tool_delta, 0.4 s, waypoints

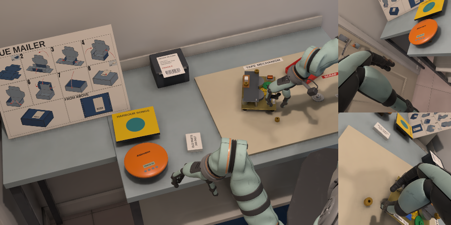R 250 1147 1131, 0 100 0, -98 0 19, 12, tips 13 22 105, 13 57 105, 6 36 62. L -16 1028 740, 0 100 0, 92 0 -40, 81, tips 13 10 103, 18 -89 104, 3 -89 105. Base. Camera 1222, -6 71 70, 100 8 0

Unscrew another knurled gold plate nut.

R460517480500500551501t500500500i500500500m500500500 L500500500500500500500 B500500500
